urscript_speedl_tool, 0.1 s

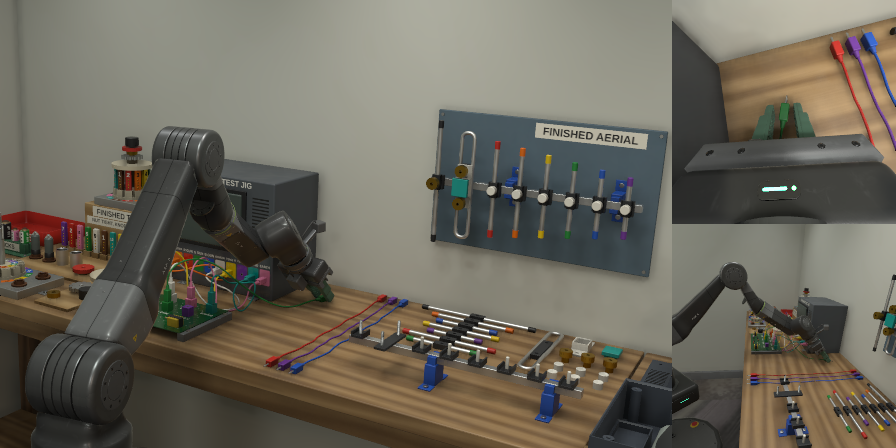R -3 626 1885, 43 75 51, 77 0 -64, 27. Base. Camera 644, 1 24 97, 100 -4 0

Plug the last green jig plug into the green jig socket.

speedl(in_tool([0.001, 0.006, -0.002, 0.00, 0.00, 0.00]), a=5)
rq_move(253)
set_base([0.000, 0.000, 0.00])
